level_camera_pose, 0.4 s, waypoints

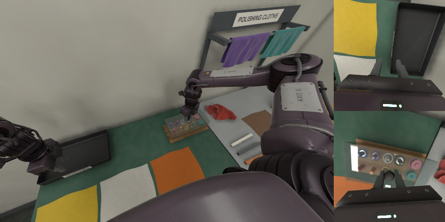R 131 572 438, 0 100 1, 77 0 63, 27. L -438 514 149, 0 100 0, -39 0 92, 39. Base. Camera 685, 0 75 66, 100 0 0
R533643360500600501577500563027 L390628287500600500461500592039 B500500500

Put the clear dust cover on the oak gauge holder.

R533645360500600500577500563000
